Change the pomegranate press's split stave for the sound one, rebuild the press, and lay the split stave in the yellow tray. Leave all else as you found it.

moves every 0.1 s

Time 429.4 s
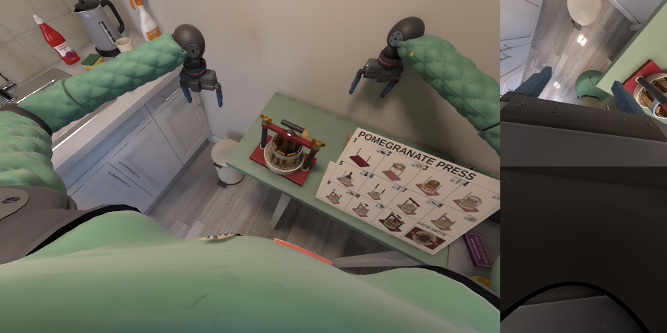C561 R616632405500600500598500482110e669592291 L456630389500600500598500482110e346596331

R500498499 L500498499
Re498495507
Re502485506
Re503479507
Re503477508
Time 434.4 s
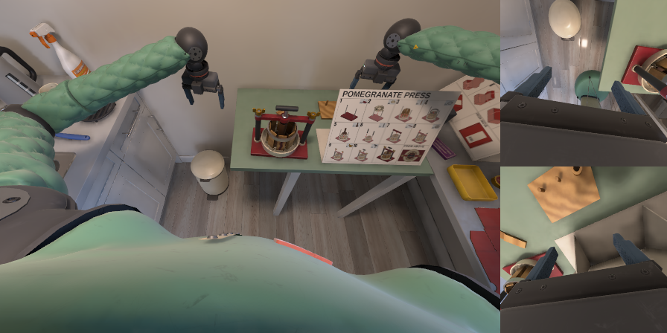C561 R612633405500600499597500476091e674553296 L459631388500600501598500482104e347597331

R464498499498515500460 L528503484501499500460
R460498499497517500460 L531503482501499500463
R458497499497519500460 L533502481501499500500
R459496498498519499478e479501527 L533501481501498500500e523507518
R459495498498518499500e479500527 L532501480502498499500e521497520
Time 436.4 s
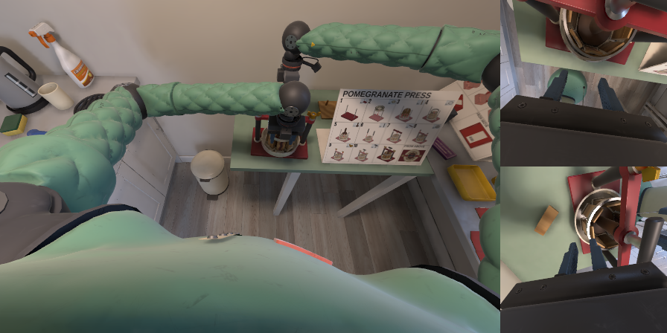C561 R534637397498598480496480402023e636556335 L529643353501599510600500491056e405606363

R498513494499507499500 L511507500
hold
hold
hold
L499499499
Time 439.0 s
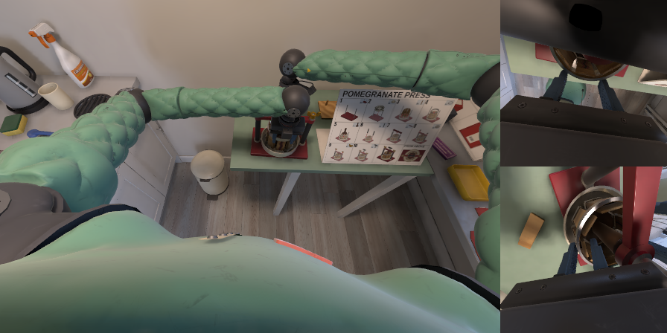C561 R533651389498598481491480402025e637565333 L531651360500600509600500492057e406609362

R499492495 L500485503
R499491495e495497504 L500482504
R498491496 L500481504
R498490497 L500481506e501488506
R499491497 L500485506
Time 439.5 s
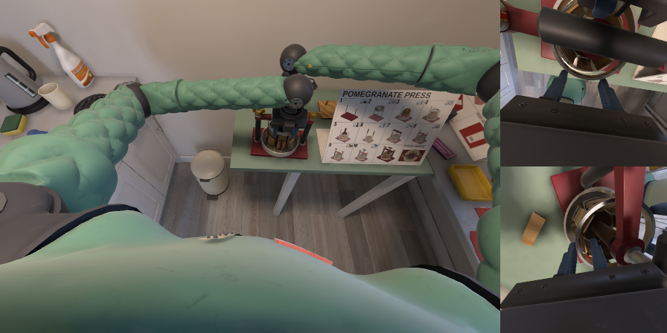C561 R533647389498598481491481402026e638562333 L531642361500600509600500492057e407605364

R499493497 L500489505
R499495496498500500475 L500493504
hold
hold
hold
hold
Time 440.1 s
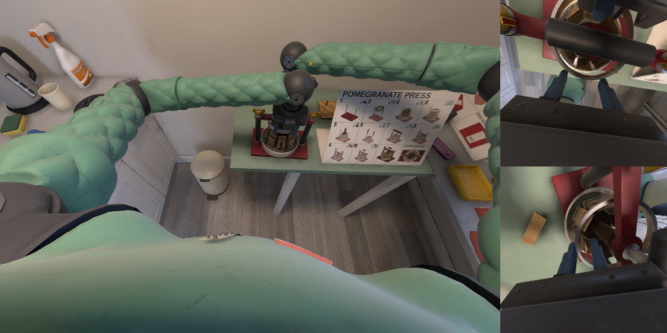C561 R534646390498598480491480402025e638561333 L531641361500600509600500491057e407604364

hold
hold
R497499491
L500499508503499499500
hold
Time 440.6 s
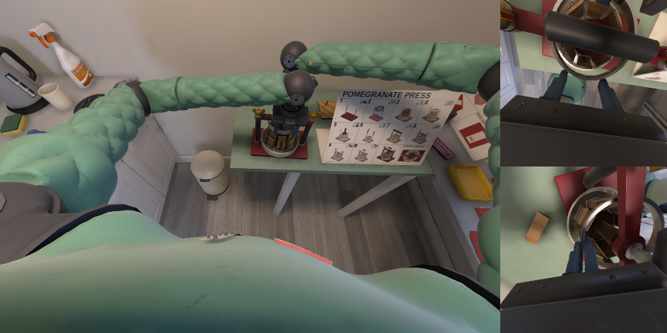C561 R534646391498598482491482402006e637561333 L531641360501600508600500491057e407604364

R498499493 L500499507
R498500498 L500498505
R499501501 L499498502
R499500501 L499497497
R500499502 L499500493506500499484
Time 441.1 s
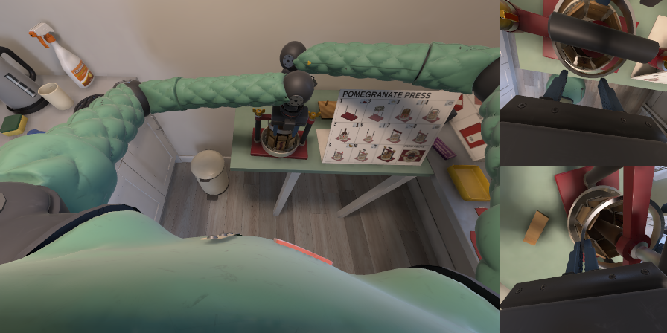C561 R533647392498598479491479403006e636562334 L531640360501599510600500492056e407604364

R500499504 L500506492513500499500
R500501507 L499511492518500499500
R501502509 L499512493519500498500
R501502509 L499512495519500498500
R500502508 L500512496520500499500e504503500
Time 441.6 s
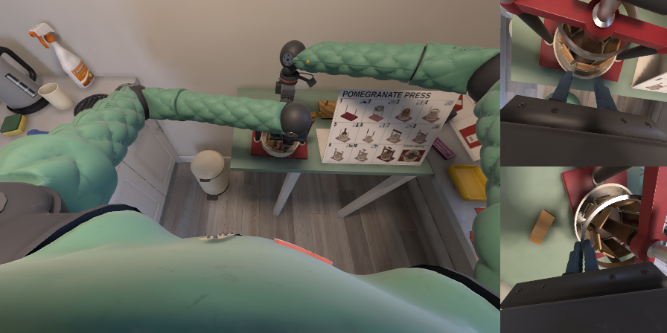C561 R534649397498598479491479403006e635563335 L530647358504591542600500492041e407606363

R499501504 L500511496520500499500e505502501
R500499501 L500509498519500498500e504503500
L500509498519500498500e505504499
L500509499520500498500e506504499
L500508500519500499500e507504500
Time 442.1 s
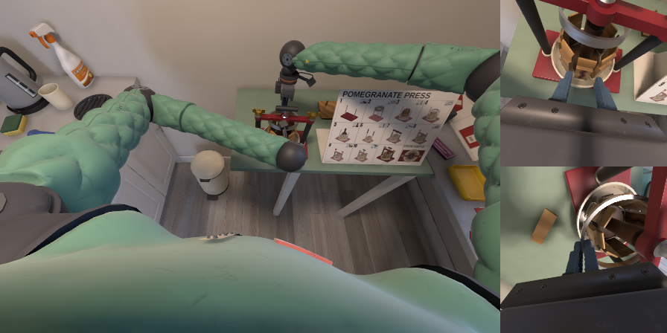C561 R534649398498598479491479403006e634564336 L531653357506569572600500492041e411608363

L500508501518500499500e508504500
L500504500513500499500e505502501
L499501499506500499500
L499499499502500500500
hold
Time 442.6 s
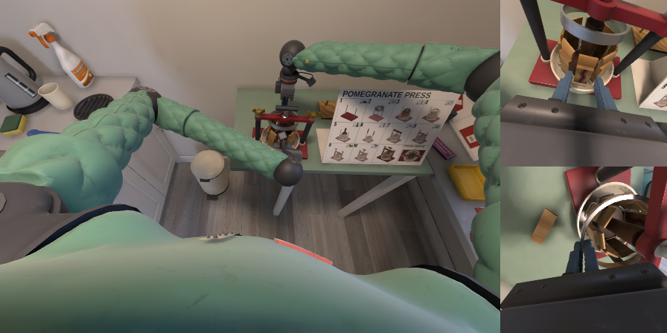C561 R534649398498598479491479403006e634563336 L531655358507557582600500492041e414609363

hold
hold
hold
R499497498
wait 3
L500502504
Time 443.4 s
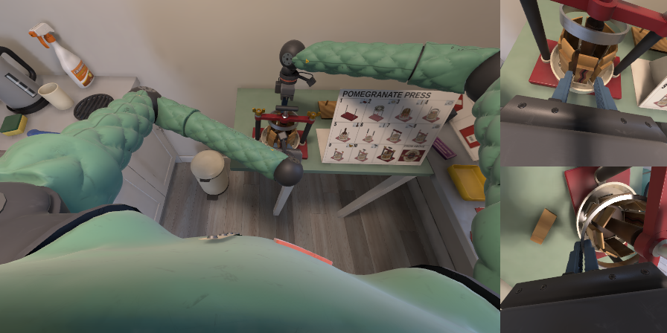C561 R534649397498598479491479403006e634563336 L531655358507557582600500492041e414609364

L500505508
L500506509
L500505508
L500502504
L500500501
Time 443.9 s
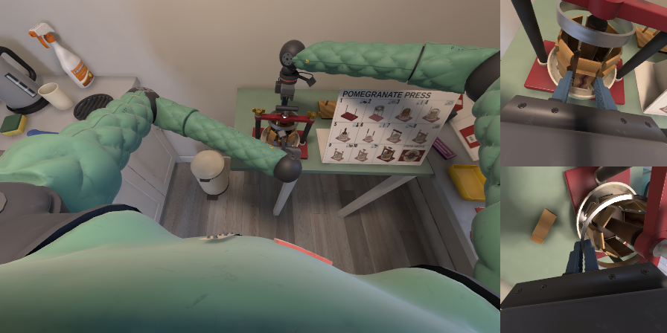C561 R534649397498598479491479403006e634563336 L531658362507557582600500492041e412609363

hold
L500499499500500500460
hold
hold
hold
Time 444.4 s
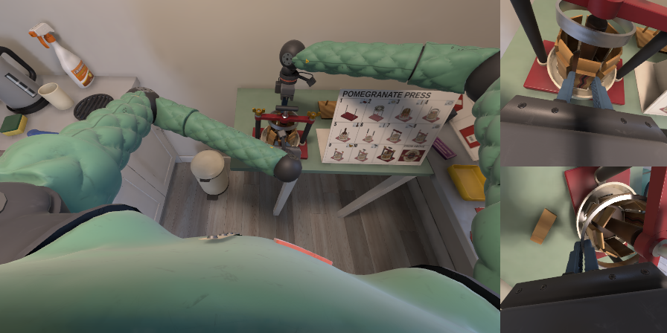C561 R534649397498598479491479403006e634563336 L531658362507557582600500492031e412610363

hold
hold
L500494499e499494503
L499485499e499491504
L499478497e499490505
